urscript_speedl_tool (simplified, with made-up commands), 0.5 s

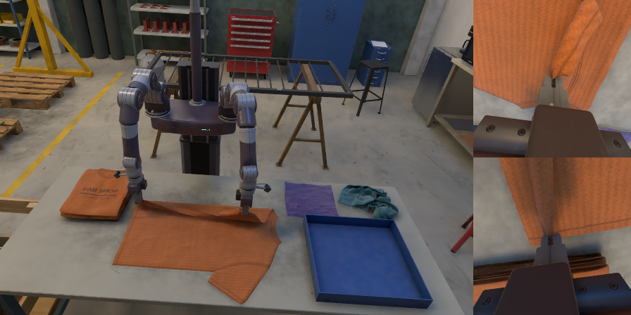R -415 1064 1107, 0 100 0, -5 0 -100, 5. L 86 1014 1001, 0 100 0, 5 0 100, 4. Base. Camera 1952, 3 58 81, 100 -5 0

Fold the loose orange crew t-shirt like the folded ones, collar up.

right: speedl(in_tool([0.000, 0.025, 0.043, 0.00, 0.00, 0.00]), a=5)
right: rq_move(237)
left: speedl(in_tool([0.000, -0.070, 0.105, 0.00, 0.00, 0.00]), a=5)
left: rq_move(255)
set_base([0.000, 0.000, 0.000])
